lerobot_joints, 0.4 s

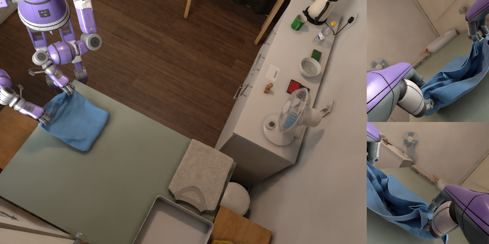R joints 44 28 -19 84 67 -54 -40, 574 -146 911, 24 25 -94, 65 68 34, 2, tips 16 43 122, 20 61 126, 4 59 125, -13 56 122. L joints 53 5 -72 99 -24 -113 88, 452 -11 910, 29 18 -94, -81 -48 -34, 4, tips 16 -42 122, 19 -61 126, 4 -60 125, -13 -56 122. Torso joints 492. Base. Camera 1332 50 2426, -31 29 -91, 37 91 16
{"right_j1.pos": 43.9, "right_j2.pos": 28.0, "right_j3.pos": -19.0, "right_j4.pos": 84.2, "right_j5.pos": 67.4, "right_j6.pos": -54.0, "right_j7.pos": -40.2, "right_grip.pos": 2, "right_thumb_x.pos": 16.4, "right_thumb_y.pos": 43.4, "right_thumb_z.pos": 121.7, "right_index_x.pos": 19.5, "right_index_y.pos": 61.4, "right_index_z.pos": 125.6, "right_middle_x.pos": 4.5, "right_middle_y.pos": 58.9, "right_middle_z.pos": 125.0, "right_ring_x.pos": -12.6, "right_ring_y.pos": 55.7, "right_ring_z.pos": 121.8, "left_j1.pos": 52.9, "left_j2.pos": 5.1, "left_j3.pos": -72.5, "left_j4.pos": 99.4, "left_j5.pos": -23.5, "left_j6.pos": -113.3, "left_j7.pos": 88.1, "left_grip.pos": 4, "left_thumb_x.pos": 16.0, "left_thumb_y.pos": -41.9, "left_thumb_z.pos": 121.6, "left_index_x.pos": 18.6, "left_index_y.pos": -61.4, "left_index_z.pos": 125.6, "left_middle_x.pos": 3.9, "left_middle_y.pos": -59.7, "left_middle_z.pos": 125.3, "left_ring_x.pos": -13.0, "left_ring_y.pos": -56.4, "left_ring_z.pos": 122.0, "t1.pos": 492.1, "forward.pos": 0.0, "left.pos": 0.0, "turn_left.pos": 0.0}

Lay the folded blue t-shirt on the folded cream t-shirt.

{"right_j1.pos": 43.6, "right_j2.pos": 28.0, "right_j3.pos": -18.9, "right_j4.pos": 85.5, "right_j5.pos": 66.2, "right_j6.pos": -53.7, "right_j7.pos": -38.5, "right_grip.pos": 0, "right_thumb_x.pos": 19.6, "right_thumb_y.pos": 68.9, "right_thumb_z.pos": 108.3, "right_index_x.pos": 19.7, "right_index_y.pos": 40.6, "right_index_z.pos": 117.4, "right_middle_x.pos": 4.9, "right_middle_y.pos": 49.7, "right_middle_z.pos": 120.9, "right_ring_x.pos": -12.4, "right_ring_y.pos": 55.4, "right_ring_z.pos": 122.1, "left_j1.pos": 53.2, "left_j2.pos": 5.9, "left_j3.pos": -72.5, "left_j4.pos": 100.5, "left_j5.pos": -23.5, "left_j6.pos": -113.2, "left_j7.pos": 87.4, "left_grip.pos": 0, "left_thumb_x.pos": 19.3, "left_thumb_y.pos": -66.8, "left_thumb_z.pos": 108.5, "left_index_x.pos": 19.6, "left_index_y.pos": -39.5, "left_index_z.pos": 116.5, "left_middle_x.pos": 4.5, "left_middle_y.pos": -49.5, "left_middle_z.pos": 120.4, "left_ring_x.pos": -12.7, "left_ring_y.pos": -54.2, "left_ring_z.pos": 121.2, "t1.pos": 492.1, "forward.pos": 0.0, "left.pos": 0.0, "turn_left.pos": 0.0}
